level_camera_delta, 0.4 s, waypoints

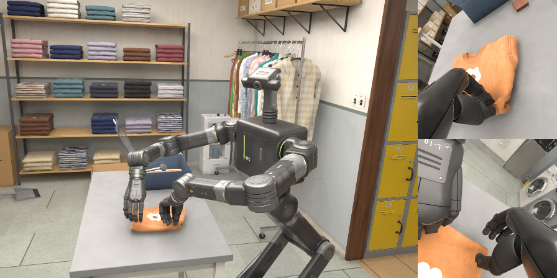R -243 644 1227, 0 100 0, 8 0 -100, 35, tips 15 22 124, 21 72 125, 4 72 125, -13 72 122, -28 75 109. L -112 678 1255, 0 100 0, 57 0 -82, 0, tips 13 -37 125, 19 -52 126, 4 -52 126, -12 -47 122, -27 -49 109. Base. Camera 713, 1 26 97, 100 -4 0

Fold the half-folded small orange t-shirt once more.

R503479512499507500499t500500499i500501499m500500500r500501500l500500500 L500500500t505467484i500519492m501509495r500500500l500500500 B500500500
